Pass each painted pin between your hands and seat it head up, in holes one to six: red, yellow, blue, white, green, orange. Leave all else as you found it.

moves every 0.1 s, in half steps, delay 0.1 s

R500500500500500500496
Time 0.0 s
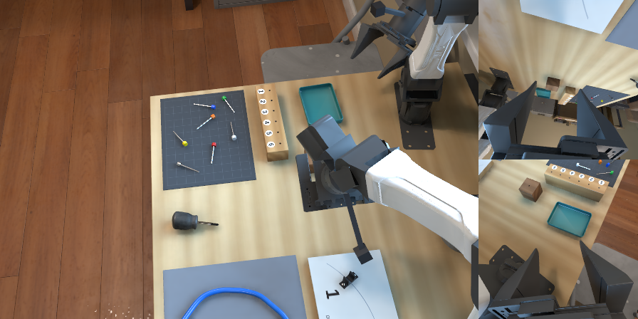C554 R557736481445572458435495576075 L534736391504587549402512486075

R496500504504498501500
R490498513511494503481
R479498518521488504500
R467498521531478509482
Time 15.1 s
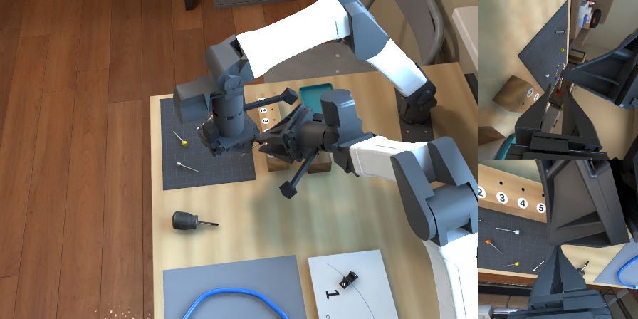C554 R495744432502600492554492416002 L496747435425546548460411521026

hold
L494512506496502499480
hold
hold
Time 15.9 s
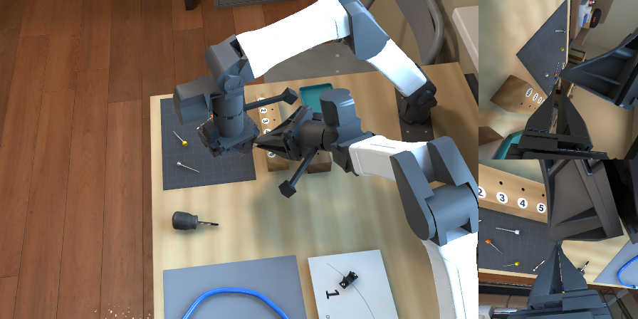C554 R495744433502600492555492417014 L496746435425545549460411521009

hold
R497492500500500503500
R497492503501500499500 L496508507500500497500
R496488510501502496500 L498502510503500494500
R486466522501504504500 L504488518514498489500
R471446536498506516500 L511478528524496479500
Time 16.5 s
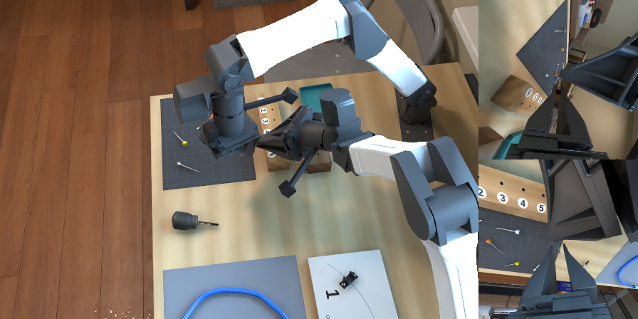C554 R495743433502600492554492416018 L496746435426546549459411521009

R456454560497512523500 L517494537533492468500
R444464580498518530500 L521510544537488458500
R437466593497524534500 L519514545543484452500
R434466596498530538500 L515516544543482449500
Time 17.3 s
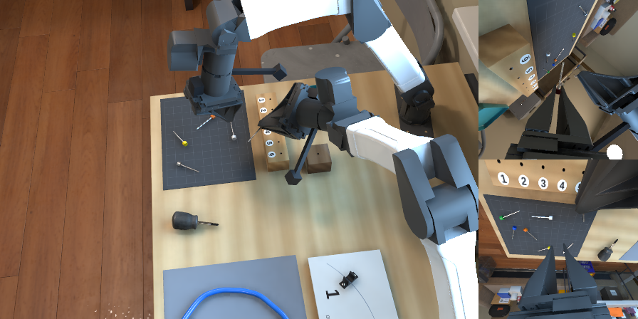C554 R484738451483598492539499408018 L499743445434548557436424489009

R444478586504536535500 L517512548542480445500
R441476591505538537500 L516510551542480445500
R440476596507540535500 L516512554540480444500
R438476597508542534500 L518514552537480444500
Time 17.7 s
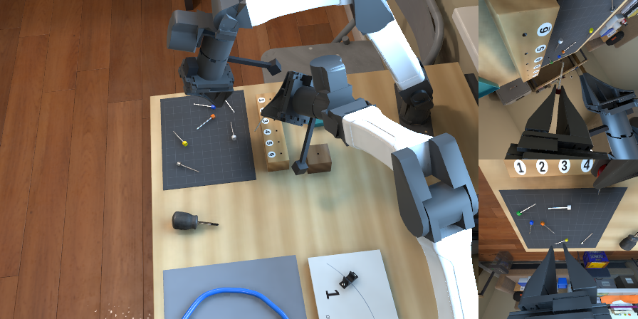C554 R478737461471596496525504403018 L501741451439549562424442471009

R438476594510542535500 L518516552537480444500
R441480594510544533500 L518516552536480442500
R444498594511544528500 L518516555536478442500
R445516596511546523500 L516516557536478442500
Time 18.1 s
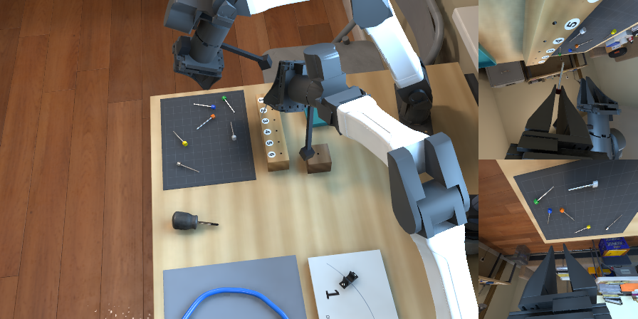C554 R471736473461592505508509401018 L503739459444550567417464457009

R441516597512548524500 L515516558536478442500
R437512596512550527500 L512518558534480444500
R438514597512552527500 L508524554529482452500
R440512596514552526500 L502532548523486461500
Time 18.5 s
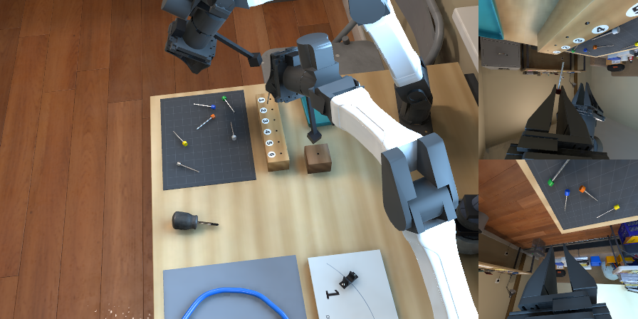C554 R465736484453587517489513401018 L504738467449549571416490446009

R447508586512546524500 L498538538
R457506573511538520500 L495542527504494482500
R467502555507526516500 L494540517500498489500
R476502535 L494534508
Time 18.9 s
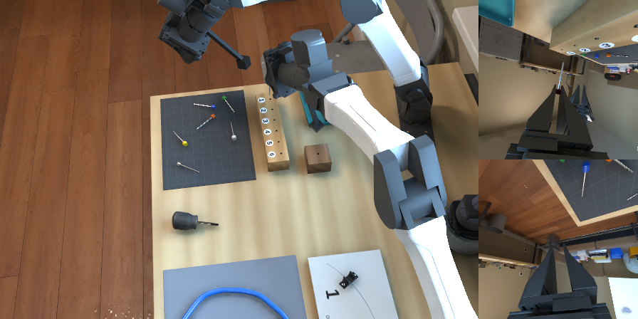C554 R461738494451582529471516406018 L504739473451548573418504443009

R483502522 L497526506
L499520504
R487504513501504504500
hold
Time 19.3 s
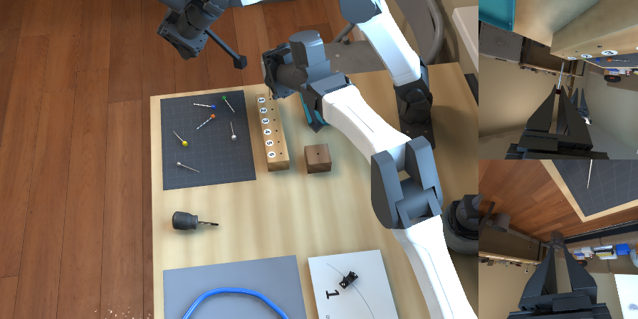C554 R459737496450581532467516407018 L504741474451549573418504443009

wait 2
L500522500
L500526500500500497500
L500528500500498497500
L501530499500498494500
L503534500
L503536500501496493500
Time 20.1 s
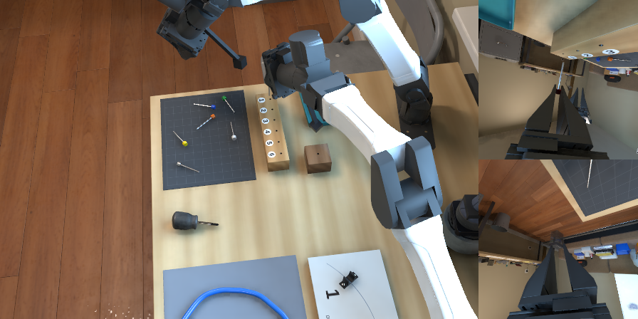C554 R459737496450581532467516407018 L504741474451548573418505442009

L501532501
L500532503503498497500
L500532503
L499528504504498499500
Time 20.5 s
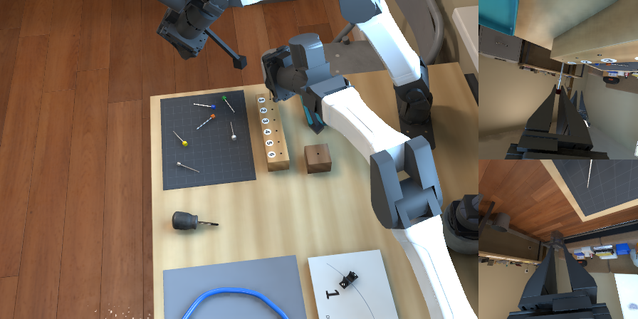C554 R459737496450581532467516407018 L504743474452549572419506442009

L499526504
L499530501
L499532499
L500530497499500499500
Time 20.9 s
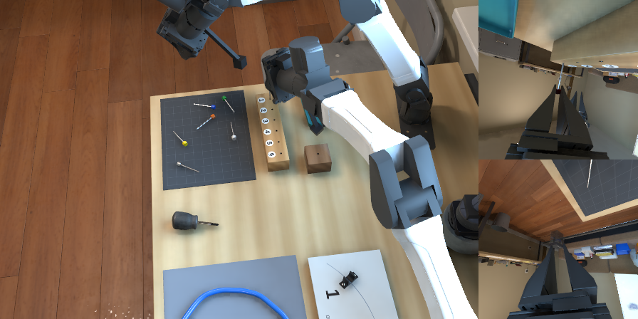C554 R459737496450581532467516407018 L504745474451548573419507442009

hold
L500522497
hold
hold
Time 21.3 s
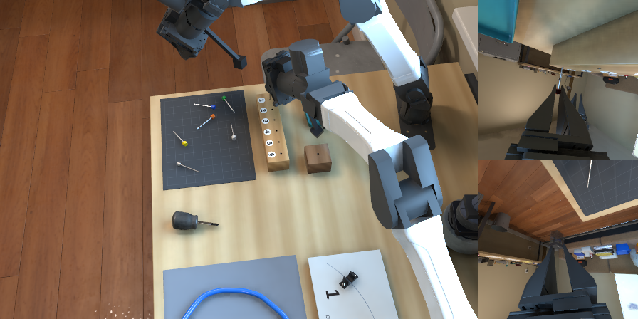C554 R459737496450581532467516407018 L504746474451548573419507442009

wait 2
R493504507 L497520500
R494500506501502501500 L499524501
R496500504 L499540499496500499500
R496498501 L499558496
L499566496494500497500
R497498503500500503500 L499572496
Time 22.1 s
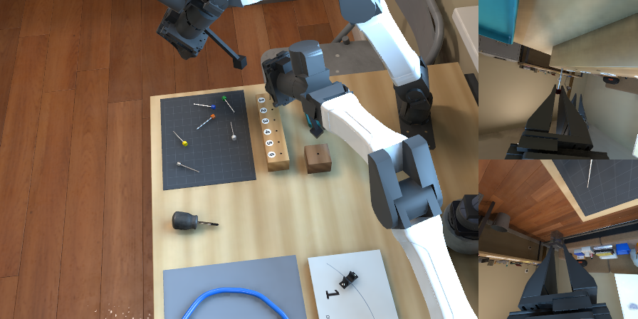C554 R459737496450581532467516407018 L504746474451548573419507442009

L500572494
L501566493494500497516
hold
hold
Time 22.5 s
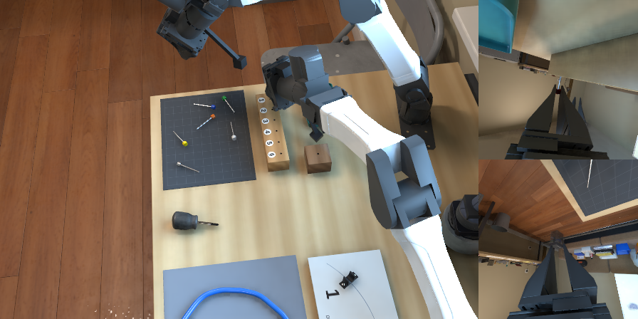C554 R459737496450581532467516407018 L504750474451548573419507442018

L499542496496500499500
R497500500499502501500 L499528499
R497508486494504500500 L497488500501500501500
R497520469486508500500 L496446501504500501500
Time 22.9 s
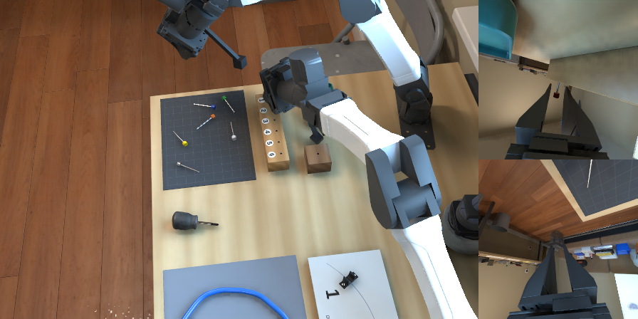C554 R459737496450581532467516407018 L504752474452549573419507442025

R496526448475516500500 L499420499
R495532426466526503500 L501402493506500503500
R494542405462538501500 L493384482513502507500
R493552387465546501500 L483372466523504512500
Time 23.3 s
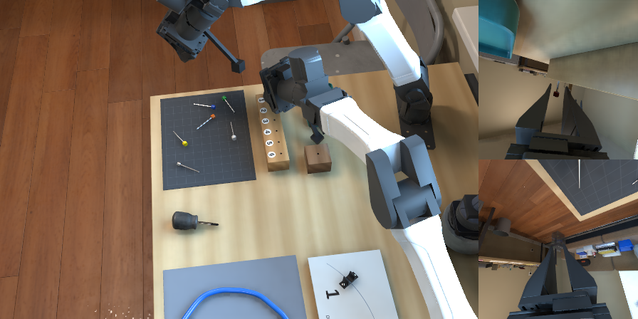C554 R459738492450582529462509408018 L504751473452550572419506441025

R490560375473554501500 L471362442534506520500
R490564370484558501500 L460368413541506527500
R489564371501560504500 L449386391542506532500
R487564378515558507500 L447402375538506536500
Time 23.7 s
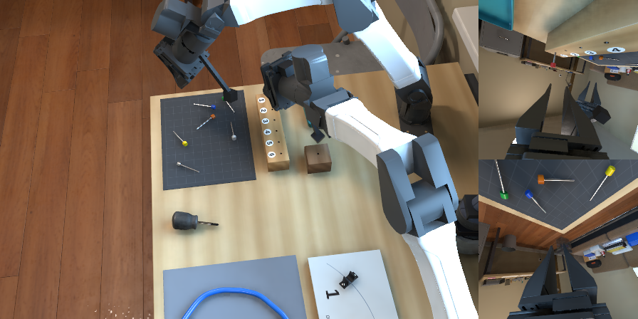C554 R458744476454585527447498416018 L503738465451542576418508443025

R484566395523550509500 L450414369532506536500
R482566416525540509500 L457418368527506538500
R481560446520528509500 L459418372519506540500
R480548472514518509500 L460420374512506538500
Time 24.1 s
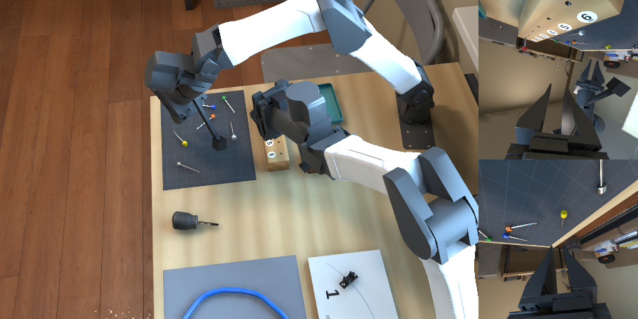C554 R455752459457582539433501425018 L496734445446531579418504443025

R483532491508510506500 L461430386508504534500
R484518501 L468440402504502527500
L479456431503502520500
R484508504 L492470460501502513500
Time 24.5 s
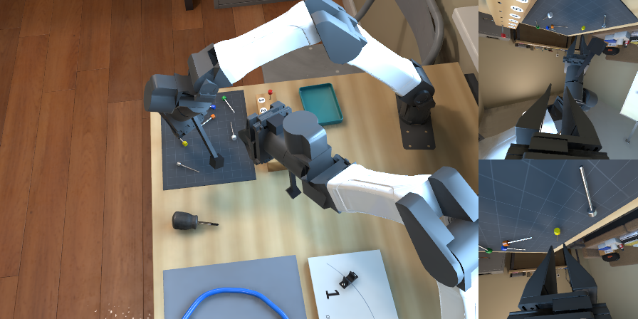C554 R455756456459580544430504428018 L490728428442523578419496442025

hold
R487510504
hold
hold
R496524510503504500500 L506488497503502503500
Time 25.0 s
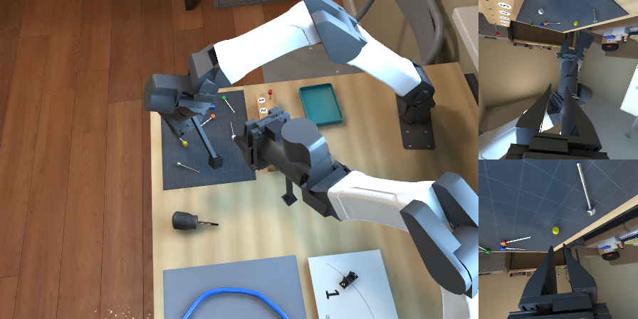C554 R455756456458579544430503428018 L489727425442522578419494442025

R500538517503504497500 L506490500
R498550521 L506492500
R494560525504502496500
R497566528
R497564525
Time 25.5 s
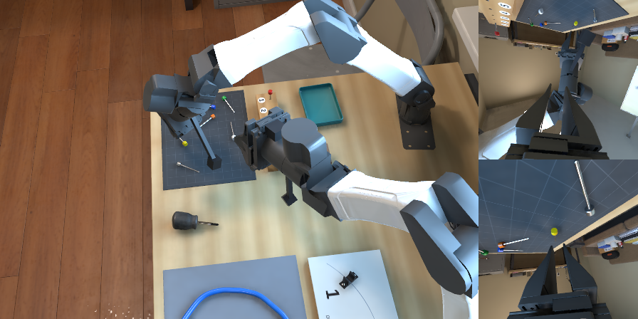C554 R454758457457579544430502429018 L489727426442522578419494442025

R500554520 L506494500
R501542513503500494500 L504494501501502501500
hold
hold
R503534509503500494482
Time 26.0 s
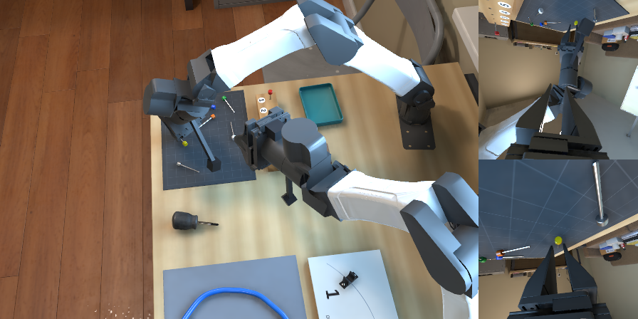C554 R454762458459579545430503429018 L489727426442522578419494442025

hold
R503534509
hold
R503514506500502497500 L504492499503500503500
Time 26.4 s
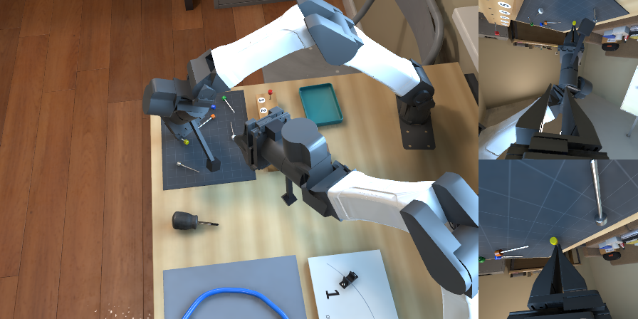C554 R453761458458579545430503429002 L489727426442522578419494442025

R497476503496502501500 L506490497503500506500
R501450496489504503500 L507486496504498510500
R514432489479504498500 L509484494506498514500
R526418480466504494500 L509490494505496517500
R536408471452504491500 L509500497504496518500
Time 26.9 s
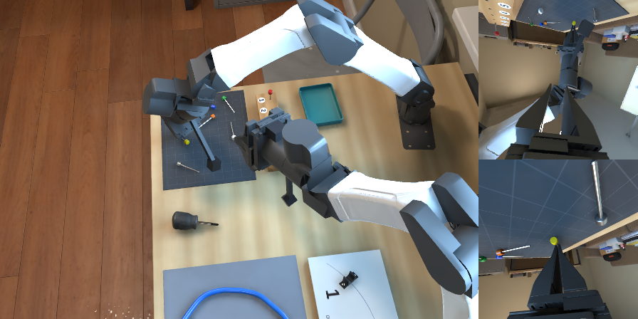C554 R454761458459580544430503429002 L490727425442521578419493442025

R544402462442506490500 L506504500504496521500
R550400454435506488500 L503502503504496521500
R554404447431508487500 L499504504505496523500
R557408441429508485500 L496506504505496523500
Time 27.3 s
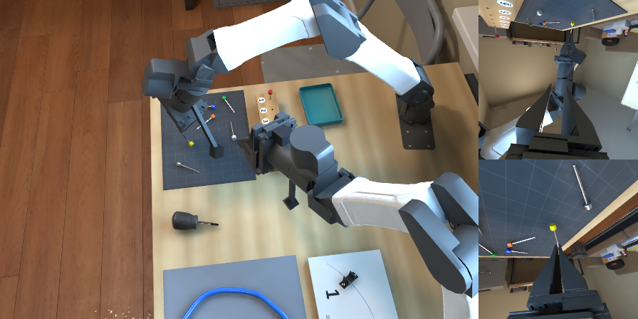C554 R457753455464588530428494430003 L491728425440517578420489441025

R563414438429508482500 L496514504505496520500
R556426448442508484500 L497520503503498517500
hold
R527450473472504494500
